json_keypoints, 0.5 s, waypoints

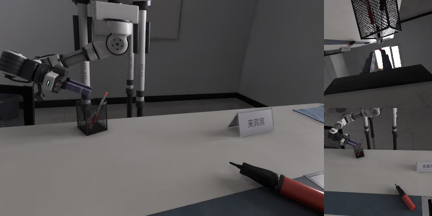R 598 -160 155, 16 92 -36, -99 17 0, 20. Camera 1308 -176 372, -86 35 -36, 35 93 8
{"arm": {"points": [578.9, -270.4, 197.3, 617.8, -163.4, 154.5, 578.0, -156.5, 154.6]}}

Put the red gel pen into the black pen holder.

{"arm": {"points": [568.5, -331.3, 290.4, 629.7, -241.2, 222.9, 541.2, -225.9, 222.8]}}
